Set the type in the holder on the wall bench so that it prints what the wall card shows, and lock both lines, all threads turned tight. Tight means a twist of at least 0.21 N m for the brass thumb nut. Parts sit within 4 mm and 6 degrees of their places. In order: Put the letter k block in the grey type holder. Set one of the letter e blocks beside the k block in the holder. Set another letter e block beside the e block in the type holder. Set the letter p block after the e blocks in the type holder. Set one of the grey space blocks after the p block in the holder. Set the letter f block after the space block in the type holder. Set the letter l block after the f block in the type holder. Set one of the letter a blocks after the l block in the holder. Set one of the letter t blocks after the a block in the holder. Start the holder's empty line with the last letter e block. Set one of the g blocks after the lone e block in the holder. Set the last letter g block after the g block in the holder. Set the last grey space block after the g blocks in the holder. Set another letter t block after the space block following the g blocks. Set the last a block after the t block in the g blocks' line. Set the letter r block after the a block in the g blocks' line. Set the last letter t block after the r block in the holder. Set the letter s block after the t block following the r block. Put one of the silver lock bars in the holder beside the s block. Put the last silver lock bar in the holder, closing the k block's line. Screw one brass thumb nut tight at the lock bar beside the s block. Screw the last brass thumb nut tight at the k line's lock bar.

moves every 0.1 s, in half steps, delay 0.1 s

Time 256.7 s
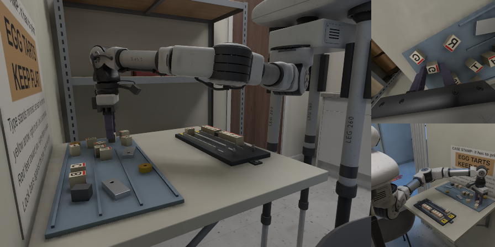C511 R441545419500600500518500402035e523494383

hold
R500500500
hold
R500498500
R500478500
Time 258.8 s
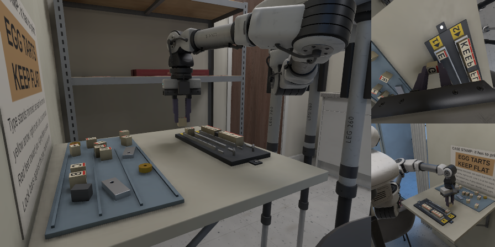C511 R497535423500600499596500528025e564479362

R526506504500478500500
R510508501500490500500
R502508499
hold
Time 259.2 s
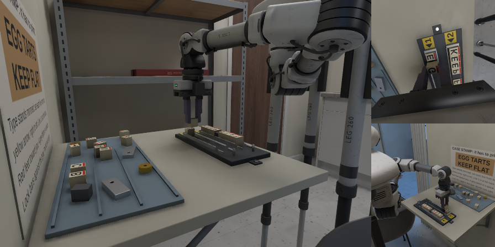C511 R504536424500600500588500547025e569477361

hold
hold
R500512500
R501524498
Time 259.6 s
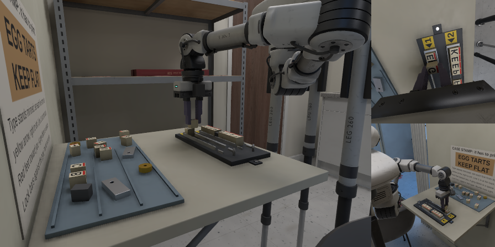C511 R504537424500600500588500547025e569478361

R500530500
R498526501
R497522503
R497516503
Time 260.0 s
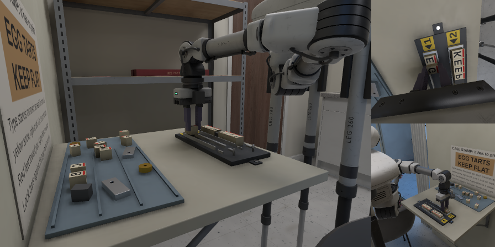C511 R504542424500600500588500547025e568480361

R499510502
R499506502
hold
hold
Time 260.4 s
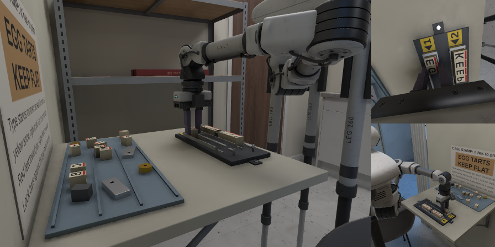C511 R504544424500600500588500547025e568481361

hold
R498500501500500500510
hold
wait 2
R500490500
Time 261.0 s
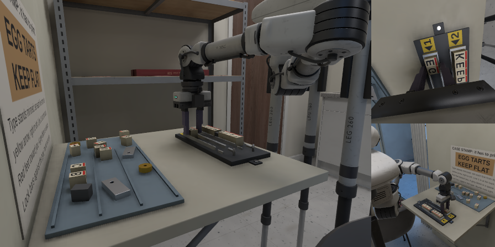C511 R504544424500600500588500547035e567481361

R500472500
R498462501
R489468501
R470482501500498500500
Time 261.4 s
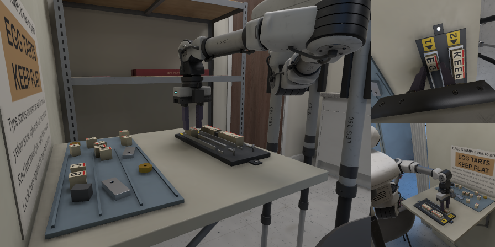C511 R503540424500600500588500547035e568479361

R445490502500494500500
R419494505500492500500
R395496508500490500500
R381500507500490500500
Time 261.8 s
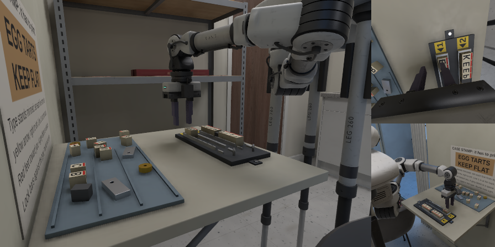C511 R493537425500600500587500550035e559477364

R376500508499488502500
R377500506501488502500
R377500506501488502500
R389504506499490502500
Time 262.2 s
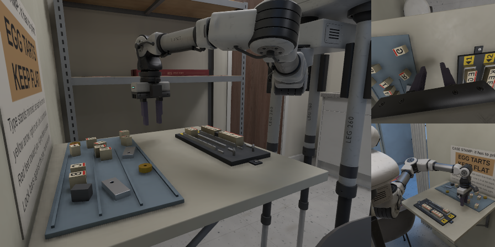C511 R469537426501600500582499557035e541478373

R412510507499492502500
R441514503499494502500
R466512500
R485508500
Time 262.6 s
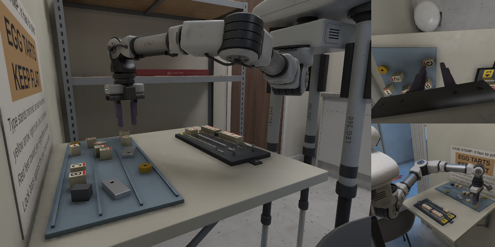C511 R450538427501600500579499561035e528481382

R494506500
R498506499
R500504500
hold
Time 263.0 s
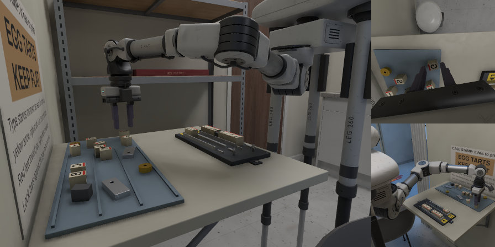C511 R448540427500600500579500562035e527482383

hold
R498514499
R498526501
R498528501
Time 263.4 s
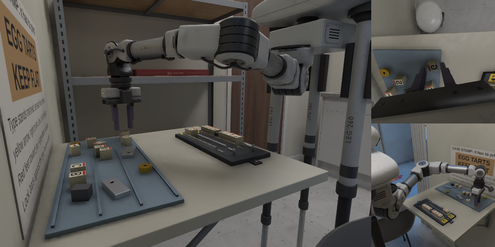C511 R448542427500600500579500562035e527482383

R500520500500500500482
R500512500
hold
hold
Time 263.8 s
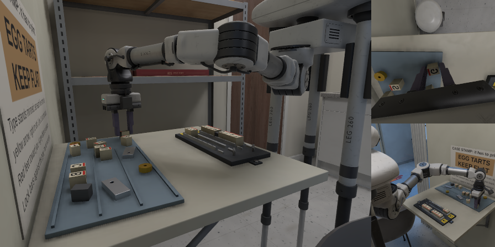C511 R448545427500600500579500562026e526484382

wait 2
R500496500
R500472500500500500490
R502450499500498500500
R507448498500494500500
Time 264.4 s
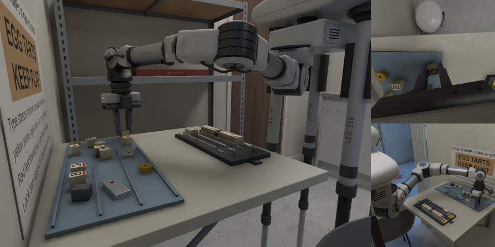C511 R448544427500600500579500562025e526484383

R511464499500484500500
R526480496500462500500
R542488494500438500500
R561494492500414500500
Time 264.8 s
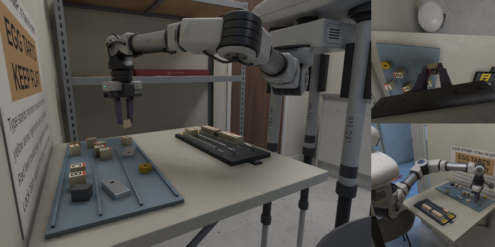C511 R450536427500600500570500572025e529479382

R572498491501398498500
R577500488502390499500e558492461
R577500488502388499500e558500461
R577502488501386498500e557506463
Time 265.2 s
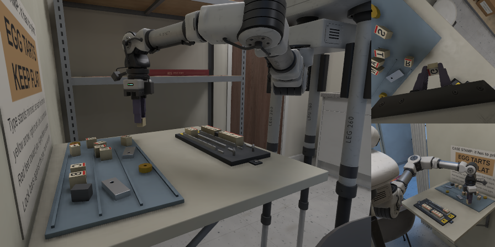C511 R464535425500600500510500600025e540474375

R577500488501386498500e560498468
R578500490500388500500e563494471
R577500488500388500500e563502471
R577500488501388498500e564496476
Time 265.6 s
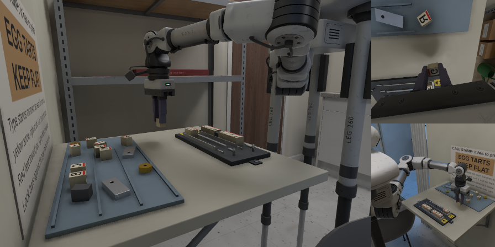C511 R480535423499600500435499576025e552473368

R577500488501386498500e564504476
R576500490501386498500e567496481
R574500489501390498500e571484488
R562502490501408498500
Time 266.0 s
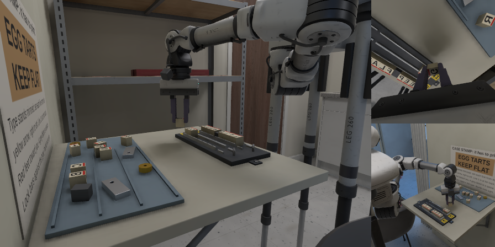C511 R496535420500600500400500507025e566474363

R548502494501432498500
R528506496500458500500
R515506498500478500500
R504508499
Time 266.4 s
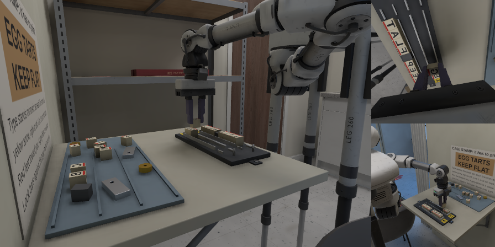C511 R506535419500600500410500457025e577468363

R500506500
R500504500
R500502500
hold
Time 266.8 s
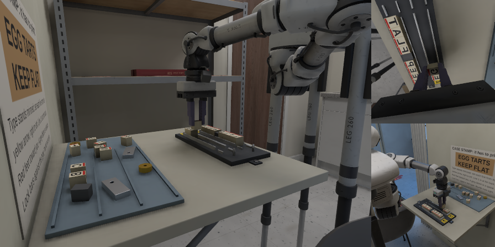C511 R507536419500600500411500454025e577468363

hold
R501510498
R501522496
R501528498
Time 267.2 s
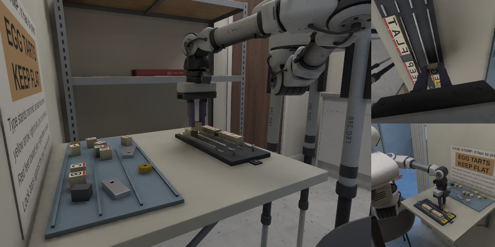C511 R507538419500600500411500454025e577469363

R499528502
R499522504
R497516503
R499510502
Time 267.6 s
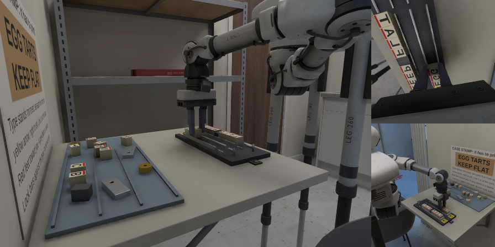C511 R507543419500600500411500454025e576470363

R500508500
R500504500
hold
hold
R500502500500500500510
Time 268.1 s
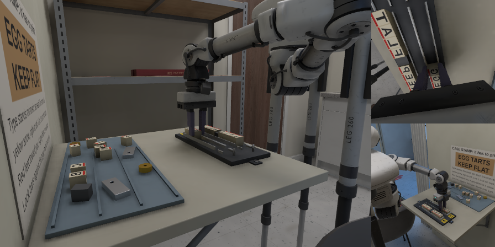C511 R506544419500600500411500454025e575471363

hold
hold
hold
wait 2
R500488500
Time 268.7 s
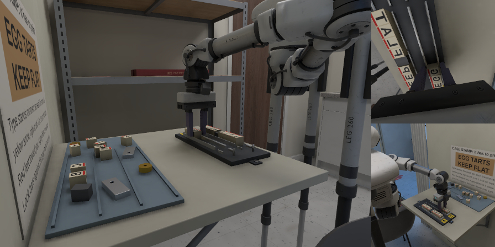C511 R506544419500600500411500454035e575471363

R500470500
R499462498500504500500
R496470493502510501500
R488482478502524501500
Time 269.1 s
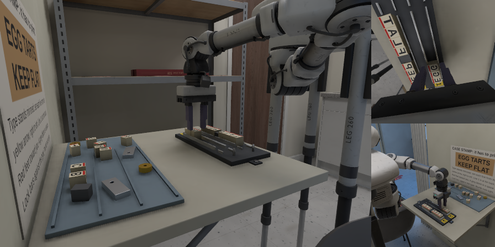C511 R506539419500600500410500455035e576469363

R475488459502546501500e504532487
R464494441500570500500e496546484
R454498425501590498500
R449500415501602498500
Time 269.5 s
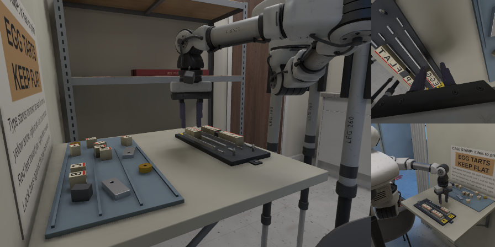C511 R501537409500600501400500491035e577474361

R448500411501606498500
R448500411501606498500
R447500413501606498500
R447500413499606498500
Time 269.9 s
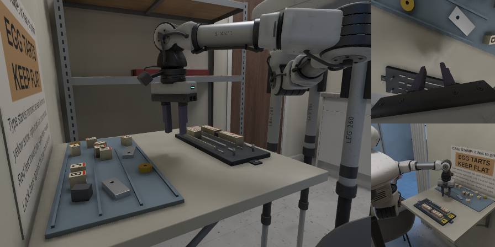C511 R490537391503600502421502561035e573484359

R447500413498606499500
R448500411498606499500
R446500410498606499500
R445500412496608499500
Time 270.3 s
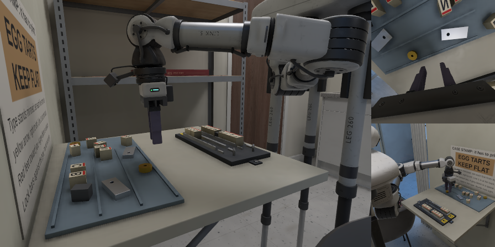C511 R480537373505600499483502599035e566488359

R447500413496608499500
R448498411496606501500
R446498410496606501500
R445498412494606500500
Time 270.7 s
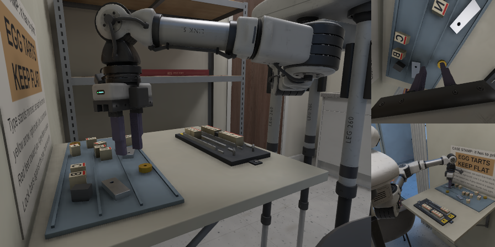C511 R469537355503600495555503583035e558490362

R445500412493606502500
R451502420495596503500
R461508436495578503500
R471510458498552501500
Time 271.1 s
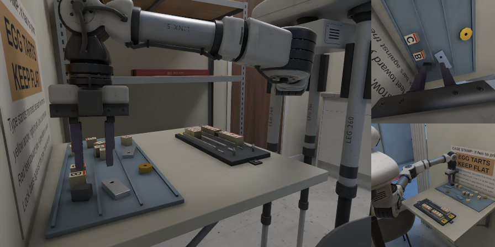C511 R459537338498600492596504528035e548491366

R482510476498530501500
R491506489498514501500
R497506495
R498504499
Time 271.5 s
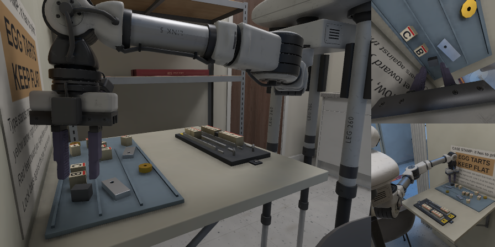C511 R456539334496600492600505508035e543492368

R500504500
hold
hold
hold
R499512504500498500500
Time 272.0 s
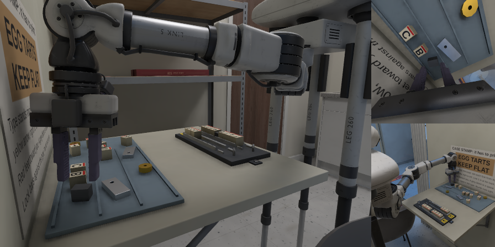C511 R456540334496600492600505509035e544492368

R500526506500496500500
R501530504500496500500
R500522500500498500482
hold
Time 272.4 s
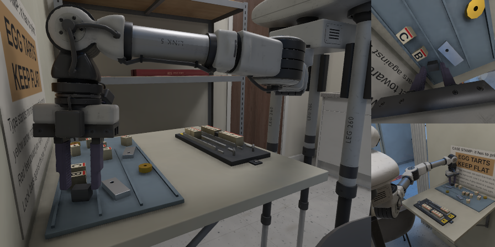C511 R456544334496600491599505511035e544494367

R500504500
hold
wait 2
R500496500
R500474500
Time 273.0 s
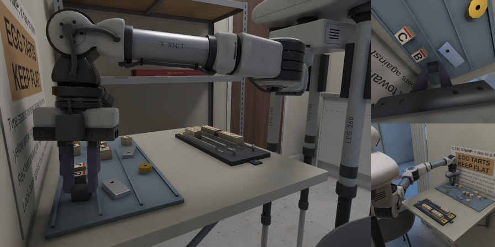C511 R456545334496600491599505511025e544495367

R502450501
R505448506
R510462516500498500500
R522480536500494500500
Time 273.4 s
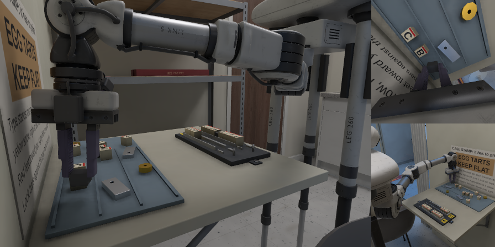C511 R457538335496600491599505511025e544491368

R539486558500492500500
R555494582501490498500
R564498597502486499500e571502472
R570502607502484499500e570504475
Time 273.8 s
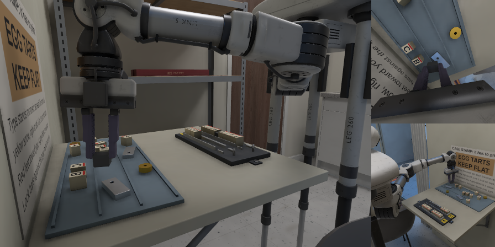C511 R464534346496599491599505516025e554489363

R570500607502486499500e562502481
R570500607503486497500
R570500607503486497500
R570502607501486498500
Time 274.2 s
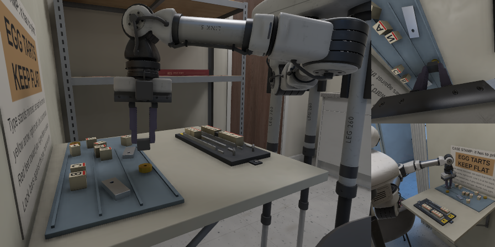C511 R478534367497600491597505526025e567489359

R570502607502486499500
R570500607502484499500
R570500607503484497500
R570500607503486497500
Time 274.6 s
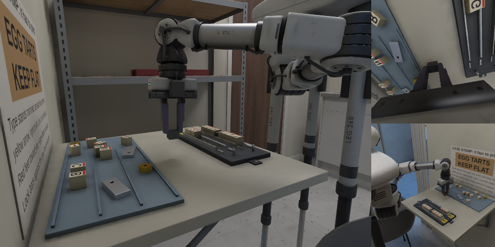C511 R492535389499600491593504536025e574487358

R566502604502486499500
R557502587501488498500
R543504565501492498500
R525506541502494499500
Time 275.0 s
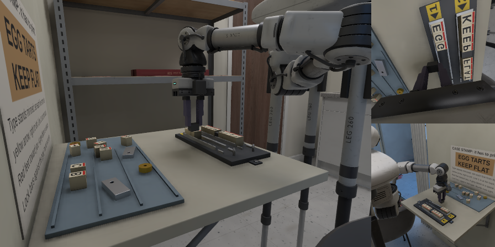C511 R505535409500600491590504544025e575484359

R512506522
R504506507
R501506502
hold
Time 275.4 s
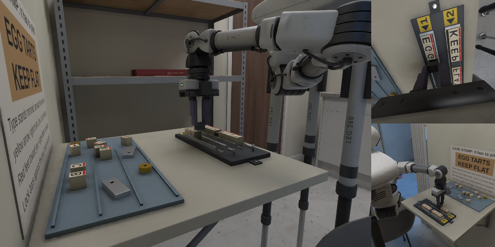C511 R509536415501600492588503547025e574483359

R500502500
hold
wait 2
R500504500
R500510500
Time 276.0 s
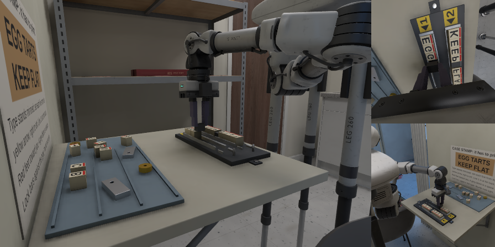C511 R509536415501600492588503547025e574483359

R500512500
R500512500e496512499
R499512498
R500512500
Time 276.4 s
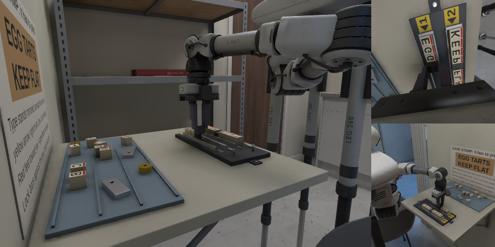C511 R509539415501600492588503547025e574485359

R500512500
R499512502
R500512500
R499512502
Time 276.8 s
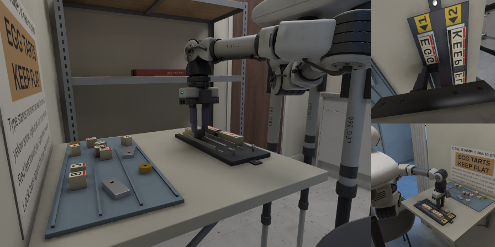C511 R508541415501600492588503547025e574486358

R498512501
R497510503
R498508501
R499506502
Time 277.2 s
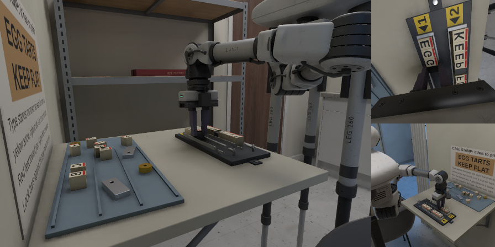C511 R508544415501600492588503547025e573487358

hold
hold
R500500500
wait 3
R500500500500500500510
hold
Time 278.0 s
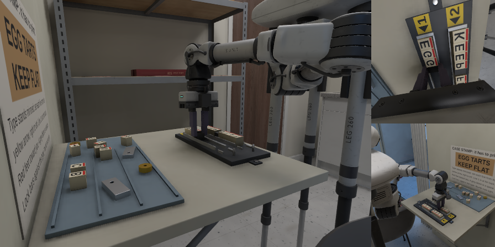C511 R508544415501600492588503547025e573488358

hold
hold
R500494500
R500478500
